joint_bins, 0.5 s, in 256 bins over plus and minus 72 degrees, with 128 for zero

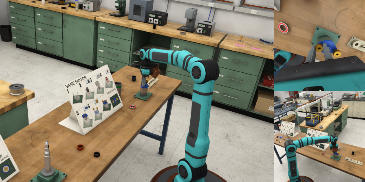R joints 49 3 101 0 76 112, 469 -467 114, 0 1 -100, 32 -95 0, 25. Camera 267 1308 924, 12 -89 -44, -98 -18 11

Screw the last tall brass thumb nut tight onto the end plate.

128 128 128 128 128 128 94
